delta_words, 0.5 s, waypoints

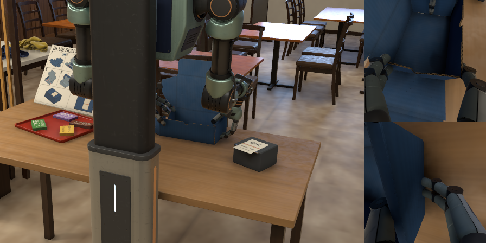R 186 695 1825, -25 96 16, 90 29 -33, 8, tips 0 -25 144, 12 0 144, -12 0 144. L -45 647 1893, 70 71 -12, -22 5 -98, 122, tips 0 69 145, 12 -71 145, -12 -70 146. Base. Camera 715, 1 33 94, 100 -3 0

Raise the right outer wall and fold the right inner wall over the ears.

R left 4 down 3 away 4 tipleft 1 close 8t500521492i500483491m500485492 L left 3 up 22 near 1 tipnear 3 close 15t500499500i500505502m500503501
